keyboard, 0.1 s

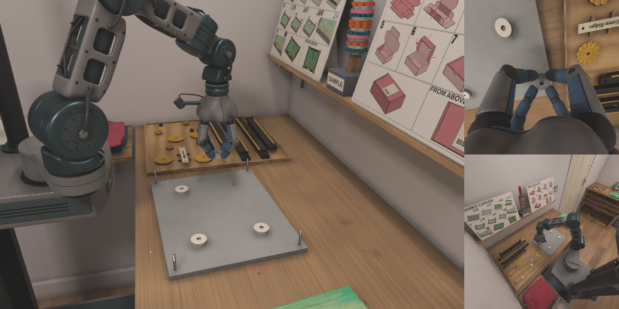R -37 425 901, 0 100 0, 66 0 75, 28, tips 0 -23 157, 23 0 157, 0 24 157, -24 0 157. Base. Camera 520, 0 44 90, 100 -1 0

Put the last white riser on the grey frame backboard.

> d11 f8 s12 x15
